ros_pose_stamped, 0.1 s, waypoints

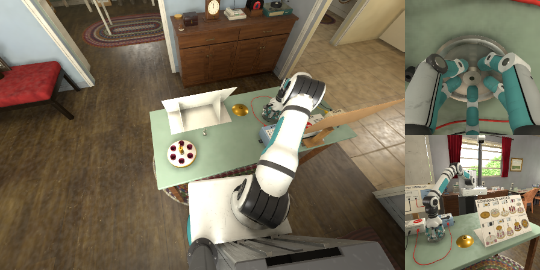R 624 -374 19, 0 0 -100, 79 -61 0, 33, tips 0 -23 147, 25 -8 147, 15 20 147, -15 20 147, -24 -8 147. Base. Camera 12 176 837, 52 -6 -85, -12 -99 0
pose: {position: {x: 0.6239, y: -0.3741, z: 0.0187}, orientation: {x: -0.898, y: -0.440, z: 0.001, w: 0.000}}
gripper: {position: 0.0333}
thumb: {thumb_x: 0.0000, thumb_y: -0.0235, thumb_z: 0.1470}
index: {index_x: 0.0247, index_y: -0.0082, index_z: 0.1465}
middle: {middle_x: 0.0150, middle_y: 0.0204, middle_z: 0.1471}
ring: {ring_x: -0.0147, ring_y: 0.0203, ring_z: 0.1472}
little: {little_x: -0.0240, little_y: -0.0081, little_z: 0.1468}
base: {forward: 0.0000, left: 0.0000, turn_left: 0.000}

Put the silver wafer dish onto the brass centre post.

pose: {position: {x: 0.6237, y: -0.3745, z: 0.0166}, orientation: {x: -0.898, y: -0.440, z: -0.001, w: -0.002}}
gripper: {position: 0.0087}
thumb: {thumb_x: 0.0000, thumb_y: -0.0160, thumb_z: 0.1471}
index: {index_x: 0.0169, index_y: -0.0059, index_z: 0.1467}
middle: {middle_x: 0.0100, middle_y: 0.0137, middle_z: 0.1471}
ring: {ring_x: -0.0096, ring_y: 0.0136, ring_z: 0.1472}
little: {little_x: -0.0159, little_y: -0.0051, little_z: 0.1470}
base: {forward: 0.0000, left: 0.0001, turn_left: 0.000}
